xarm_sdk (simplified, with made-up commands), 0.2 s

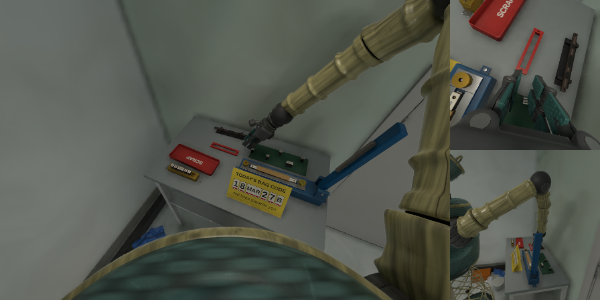R 719 -145 94, 16 47 -87, 94 -33 0, 24. Base. Head -2 49. Camera 128 -4 730, 65 -3 -76, -4 -100 0
arm.set_servo_cartesian([719.1, -145.1, 94.2, -180.0, -29.8, 70.9])
arm.set_gripper_position(179)
base.move(0.0, 0.0, 0.0)
head.move(-2.3, 49.3)

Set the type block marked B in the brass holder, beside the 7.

arm.set_servo_cartesian([726.6, -161.9, 87.8, -180.0, -29.9, 71.4])
head.move(-2.2, 49.3)
